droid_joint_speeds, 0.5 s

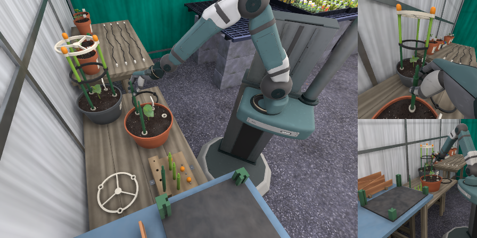R joints 76 26 113 -10 48, 243 -593 266, 52 -26 -81, -38 -92 4, 10, tips 15 34 124, 24 57 125, 7 61 125. Torso joints 511. Base. Camera 756 -117 813, -61 -28 -74, -42 91 1

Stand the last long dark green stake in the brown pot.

[0.08, -0.13, 0.09, 0.04, 0.00, 0.66, 0.000, -0.019, 0.000, 0.000, 0.023, 0.000, 0.000, 0.016, 0.000, 0.000, 0.000, 0.000, 0.000]
